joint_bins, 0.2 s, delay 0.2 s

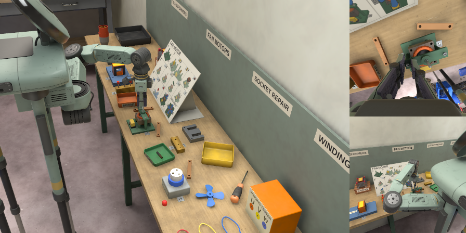R joints -87 99 66 132 67 101 149, 529 107 93, 0 0 -100, -31 -95 0, 14. Torso joints 619. Base. Camera 186 -1276 1037, 28 76 -58, 95 -32 3

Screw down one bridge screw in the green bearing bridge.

119 141 133 129 121 113 51 30 129 128 128 128
